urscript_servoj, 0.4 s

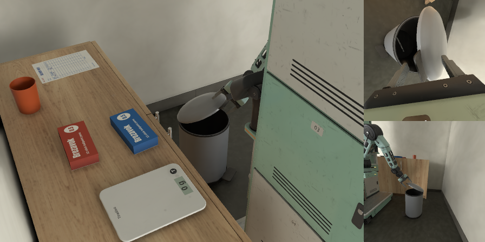R joints 31 45 37 132 1 -21 46, 700 -46 467, 52 33 -79, 66 42 62, 84. Torso joints 274. Camera -548 799 1589, 69 -35 -63, -47 -88 -2
servoj([0.5432, 0.7918, 0.6377, 2.2973, 0.0157, -0.3654, 0.8022])
rq_move(60)
set_torso([0.274])

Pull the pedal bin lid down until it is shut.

servoj([0.6512, 1.0792, 0.6178, 2.3337, -0.2037, -0.6649, 0.7319])
rq_move(61)
